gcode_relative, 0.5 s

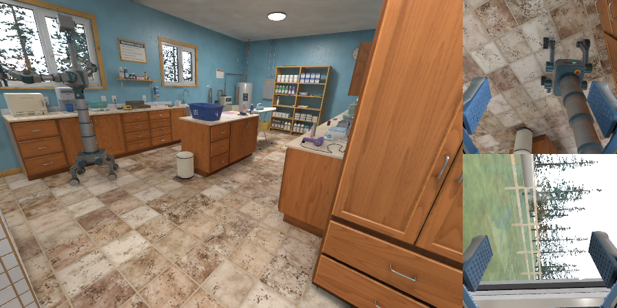R 208 -795 1704, 44 -90 0, -1 0 100, 96. L 566 265 1261, 0 0 -100, 0 -100 0, 96. Base. Camera -632 3176 1384, -42 -84 -34, -90 43 4

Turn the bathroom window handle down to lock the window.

T1 G91 G1 X67.8 Y-33.5 Z-13.0 A-0.2 B0.0 C1.4 S53.3
T2 G91 G1 X0.3 Y0.0 Z-0.2
